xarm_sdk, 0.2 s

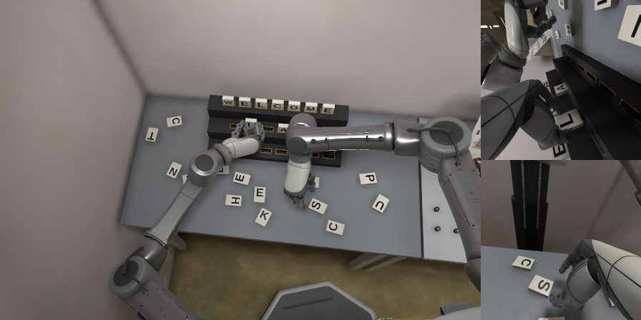R 484 -9 907, -23 -28 -93, -78 63 0, 24, tips 14 23 134, 16 80 135, 6 47 80, -11 43 71. L 726 115 972, 89 -29 -36, 30 95 0, 17, tips 15 -27 134, 16 -73 135, 7 -49 68, -11 -46 60. Base. Camera 198 185 2088, 35 -1 -94, -19 -98 -6
right.set_servo_cartesian([484.2, -9.3, 906.5, -179.9, -21.2, -129.1])
right.set_gripper_position(200)
right.move_thumb(14.0, 22.6, 133.9)
right.move_index(16.2, 79.5, 135.1)
right.move_middle(6.4, 46.9, 79.9)
right.move_ring(-10.5, 43.2, 71.0)
left.set_servo_cartesian([725.6, 114.6, 972.1, -179.3, 68.8, 163.0])
left.set_gripper_position(143)
left.move_thumb(14.7, -27.1, 133.9)
left.move_index(16.5, -73.0, 135.0)
left.move_middle(7.3, -48.7, 67.5)
left.move_ring(-10.7, -46.2, 60.2)
base.move(0.0, 0.0, 0.0)

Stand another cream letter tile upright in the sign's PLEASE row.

right.set_servo_cartesian([474.2, -22.1, 889.5, -180.0, -21.2, -128.8])
right.set_gripper_position(210)
right.move_thumb(13.5, 21.8, 133.8)
right.move_index(16.1, 80.1, 135.1)
right.move_middle(6.3, 47.0, 79.8)
right.move_ring(-10.4, 43.9, 70.2)
left.set_servo_cartesian([725.7, 113.4, 968.1, -178.1, 68.7, 164.1])
left.set_gripper_position(21)
left.move_thumb(13.9, -34.7, 132.5)
left.move_index(16.9, -65.4, 134.1)
left.move_middle(7.3, -48.3, 67.8)
left.move_ring(-10.7, -46.0, 60.4)
